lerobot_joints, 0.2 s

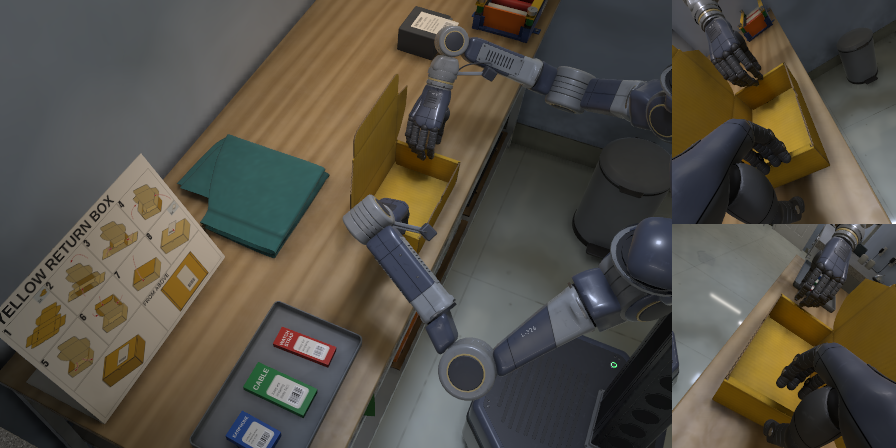R joints 32 63 -50 64 85 -97 -63, 534 -155 895, -8 5 -100, 3 100 5, 42, tips 15 21 125, 21 73 126, 4 81 129, -12 74 122, -27 77 109. L joints 38 62 -61 77 88 -88 -51, 508 127 893, -7 -4 -100, -13 99 -3, 43, tips 15 -20 124, 21 -74 125, 3 -81 129, -12 -76 122, -28 -77 109. Torso joints 520. Base. Camera 251 909 2008, 28 -54 -79, -90 -44 -1
{"right_j1.pos": 32.4, "right_j2.pos": 62.5, "right_j3.pos": -50.5, "right_j4.pos": 64.0, "right_j5.pos": 85.5, "right_j6.pos": -97.1, "right_j7.pos": -63.3, "right_grip.pos": 43, "right_thumb_x.pos": 15.2, "right_thumb_y.pos": 20.7, "right_thumb_z.pos": 124.6, "right_index_x.pos": 21.0, "right_index_y.pos": 73.3, "right_index_z.pos": 125.7, "right_middle_x.pos": 4.2, "right_middle_y.pos": 81.1, "right_middle_z.pos": 128.7, "right_ring_x.pos": -12.4, "right_ring_y.pos": 74.1, "right_ring_z.pos": 121.7, "right_little_x.pos": -27.2, "right_little_y.pos": 76.5, "right_little_z.pos": 109.1, "left_j1.pos": 38.3, "left_j2.pos": 61.9, "left_j3.pos": -60.8, "left_j4.pos": 77.0, "left_j5.pos": 88.2, "left_j6.pos": -88.1, "left_j7.pos": -50.8, "left_grip.pos": 45, "left_thumb_x.pos": 14.9, "left_thumb_y.pos": -19.7, "left_thumb_z.pos": 124.2, "left_index_x.pos": 21.1, "left_index_y.pos": -74.4, "left_index_z.pos": 125.1, "left_middle_x.pos": 3.2, "left_middle_y.pos": -80.6, "left_middle_z.pos": 128.8, "left_ring_x.pos": -12.3, "left_ring_y.pos": -75.6, "left_ring_z.pos": 122.0, "left_little_x.pos": -27.7, "left_little_y.pos": -77.0, "left_little_z.pos": 109.0, "t1.pos": 519.7, "forward.pos": 0.0, "left.pos": 0.0, "turn_left.pos": 0.0}

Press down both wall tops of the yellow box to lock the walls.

{"right_j1.pos": 33.5, "right_j2.pos": 63.4, "right_j3.pos": -50.0, "right_j4.pos": 69.2, "right_j5.pos": 84.5, "right_j6.pos": -97.8, "right_j7.pos": -55.9, "right_grip.pos": 81, "right_thumb_x.pos": 15.2, "right_thumb_y.pos": 1.7, "right_thumb_z.pos": 124.6, "right_index_x.pos": 21.0, "right_index_y.pos": 90.4, "right_index_z.pos": 125.1, "right_middle_x.pos": 3.2, "right_middle_y.pos": 100.1, "right_middle_z.pos": 125.7, "right_ring_x.pos": -12.4, "right_ring_y.pos": 89.1, "right_ring_z.pos": 121.7, "right_little_x.pos": -27.2, "right_little_y.pos": 93.5, "right_little_z.pos": 107.1, "left_j1.pos": 34.5, "left_j2.pos": 65.6, "left_j3.pos": -61.0, "left_j4.pos": 75.5, "left_j5.pos": 88.6, "left_j6.pos": -88.6, "left_j7.pos": -44.9, "left_grip.pos": 85, "left_thumb_x.pos": 14.9, "left_thumb_y.pos": -1.7, "left_thumb_z.pos": 124.2, "left_index_x.pos": 21.1, "left_index_y.pos": -91.0, "left_index_z.pos": 125.0, "left_middle_x.pos": 2.2, "left_middle_y.pos": -109.6, "left_middle_z.pos": 123.8, "left_ring_x.pos": -12.3, "left_ring_y.pos": -92.6, "left_ring_z.pos": 122.0, "left_little_x.pos": -26.7, "left_little_y.pos": -92.0, "left_little_z.pos": 108.0, "t1.pos": 521.9, "forward.pos": 0.1, "left.pos": 0.0, "turn_left.pos": 0.0}
